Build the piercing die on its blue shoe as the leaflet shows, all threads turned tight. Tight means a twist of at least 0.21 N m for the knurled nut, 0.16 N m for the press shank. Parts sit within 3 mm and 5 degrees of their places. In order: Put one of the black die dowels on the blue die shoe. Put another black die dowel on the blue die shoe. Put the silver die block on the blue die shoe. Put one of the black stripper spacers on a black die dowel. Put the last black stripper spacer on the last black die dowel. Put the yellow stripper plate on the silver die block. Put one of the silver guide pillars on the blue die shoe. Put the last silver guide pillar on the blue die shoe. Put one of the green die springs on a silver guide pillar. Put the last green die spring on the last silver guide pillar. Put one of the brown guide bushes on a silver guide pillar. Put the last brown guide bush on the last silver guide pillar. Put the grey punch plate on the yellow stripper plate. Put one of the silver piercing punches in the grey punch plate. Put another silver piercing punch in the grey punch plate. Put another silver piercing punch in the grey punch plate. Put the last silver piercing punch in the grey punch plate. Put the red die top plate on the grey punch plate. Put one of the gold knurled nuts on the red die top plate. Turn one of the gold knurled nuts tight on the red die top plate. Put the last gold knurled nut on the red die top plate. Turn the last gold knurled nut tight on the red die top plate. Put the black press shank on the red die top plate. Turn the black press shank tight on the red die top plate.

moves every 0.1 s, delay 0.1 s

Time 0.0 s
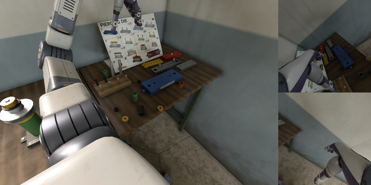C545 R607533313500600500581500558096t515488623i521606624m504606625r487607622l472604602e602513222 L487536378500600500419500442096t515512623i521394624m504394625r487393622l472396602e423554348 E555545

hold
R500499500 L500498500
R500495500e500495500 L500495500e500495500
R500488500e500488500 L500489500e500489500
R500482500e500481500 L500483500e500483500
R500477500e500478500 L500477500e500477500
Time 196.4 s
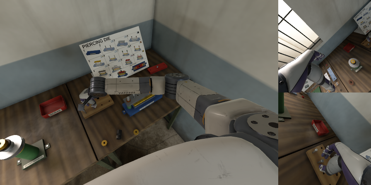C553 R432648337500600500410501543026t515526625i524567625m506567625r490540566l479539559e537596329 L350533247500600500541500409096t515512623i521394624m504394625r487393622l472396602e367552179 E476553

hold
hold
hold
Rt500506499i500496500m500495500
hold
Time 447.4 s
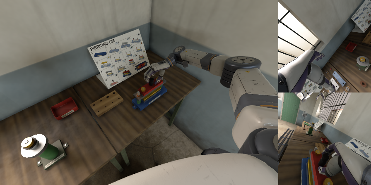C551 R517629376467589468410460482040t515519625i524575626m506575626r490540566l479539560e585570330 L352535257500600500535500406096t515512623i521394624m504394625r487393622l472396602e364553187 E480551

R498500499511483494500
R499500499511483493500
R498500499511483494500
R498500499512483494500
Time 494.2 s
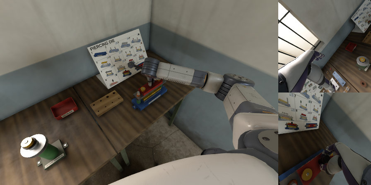C551 R516631376500600500536500593020t514529624i524564626m506564625r490542556l478542551e586585324 L352534257500600500535500406096t515512623i521394624m504394625r487393622l472396602e364553187 E480551

R499500501499491499500t500501500i500499500m500499500
R500500501500482499500t500498500i500502500m500502500
R500500500500473500500t500496500i500504500m500504500
R500501500499460500500t501495500i500507500m500506500r500499502l500499501
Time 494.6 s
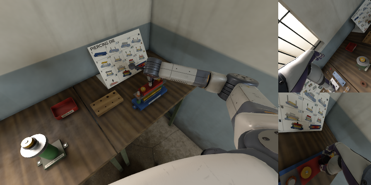C551 R516631377501600500521499598024t514526625i524565626m506565625r490542556l478542551e589584323 L352534257500600500535500406096t515512623i521394624m504394625r487393622l472396602e364553187 E480551

R501501500499450500500i500505500r500499504l500499504e534480485
R501500500500446500500t501499500r500499507l500499503
R501500500500449501500i499500500r500499506l501499505e525476490
R501500500499452501500r500499504l500500503
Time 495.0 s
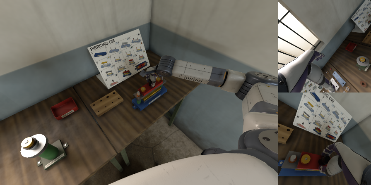C551 R516631376501600500459501591033t515523625i524571626m506570626r490541561l478540554e600578318 L352534257500600500535500406096t515512623i521394624m504394625r487393622l472396602e364553187 E480551

R501500501499455501500l500500503
R501499501500457501500r500500502
R500500501500458501500
R500499501500457501500l501499502
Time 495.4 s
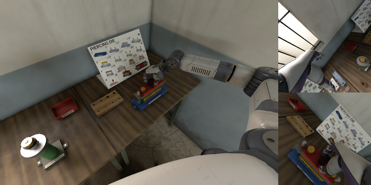C551 R517631376501600500415501552032t515523625i523570626m506570626r490540565l478540558e604572317 L352534257500600500535500406096t515512623i521394624m504394625r487393622l472396602e364553187 E480551

R500500500500455501500
R500500500500450500500
R500501500499445500500
R499500500499441500500e452504527
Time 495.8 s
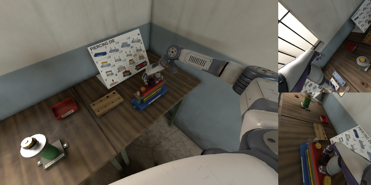C551 R517631377501600500400501493032t515523625i523570626m506571626r491540565l479539560e597575322 L352534257500600500535500406096t515512623i521394624m504394625r487393622l472396602e364553187 E480551

R499500500499443500500
R499499500500452500500
R500500500500463499500r500500501e464494515
R501500500500480499500
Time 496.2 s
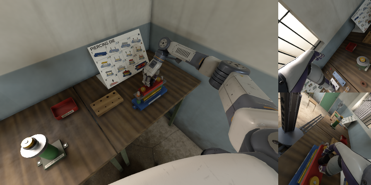C551 R516631376499600500428499431032t515523625i523570626m506571626r491540566l479539560e580576330 L352535257500600500535500406096t515512623i521394624m504394625r487393622l472396602e364553187 E480551

R501499500500492499500
hold
hold
Rt500502500i500497500m500498500
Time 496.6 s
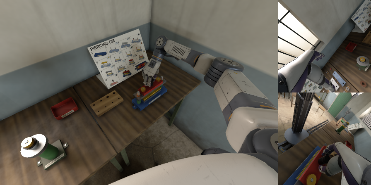C551 R517631377500600500436500423032t515523625i523570626m506571626r491540566l479539560e574574333 L352534257500600500535500406096t515512623i521394624m504394625r487393622l472396602e364553187 E480551

Rt500506500i500493500m500494500
R500501500500501500500
R500501500500502500500t500505500i500493500m500494500
Rt500500499i500498499m500494499
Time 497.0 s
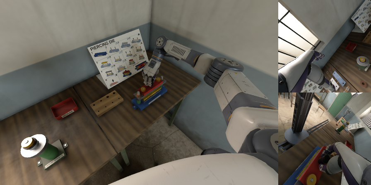C551 R517631377500600500436500423023t515527625i524565626m506565626r491540566l479539560e575574333 L352535257500600500535500406096t515512623i521394624m504394625r487393622l472396602e364553187 E480551

R500500500500502500500t500502499i500496499m500499499
R500500500500503500500t501509498i499495498m500498498r500500499l500500499
R501500501500511500500t501513497i499493498m500496498r500500497l500500497
R501500500500521500500l501500497e522499492
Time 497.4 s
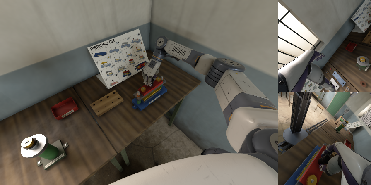C551 R517631376500600500433500426021t515528624i524563626m506564625r491540566l479539559e575575332 L352535257500600500535500406096t515512623i521394624m504394625r487393622l472396602e364553187 E480551

R501500500501537500500r500500497
R500500500501551500500i499493498r499500497l501501497
R500500500500558500500t502513497i499492498m500495498
R500500500500558501500t503515496i498491498m500494498r500500497l500500498e544491476
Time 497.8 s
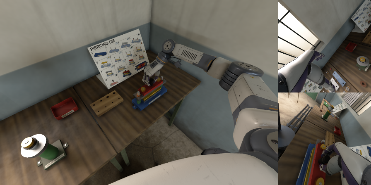C551 R517631377501600500405501469020t514528624i524563626m506564625r490540562l479540555e587575327 L352535257500600500535500406096t515512623i521394624m504394625r487393622l472396602e364553187 E480551

R500500500500553501500r500501497l500500498
R500500500501548501500i498491497l500500498
R500500500501545500500r500501497l500501498e518495487
R499500500501543500500e510508489
